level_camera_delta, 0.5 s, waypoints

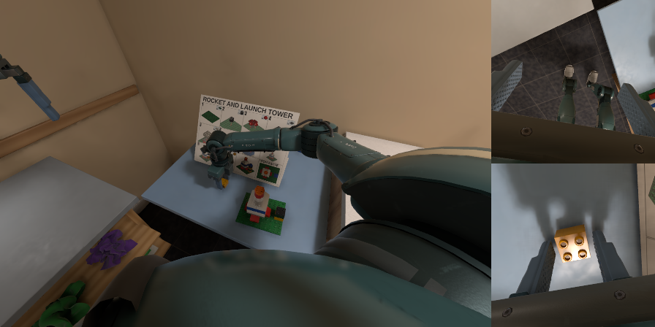R -93 543 421, -1 100 0, 43 1 90, 44. L -445 167 274, -1 100 0, 87 1 50, 110. Base. Head -30 46. Camera 1362, 0 72 70, 100 0 0

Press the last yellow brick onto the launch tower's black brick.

R500501501500500500476 L500500500 B500500500
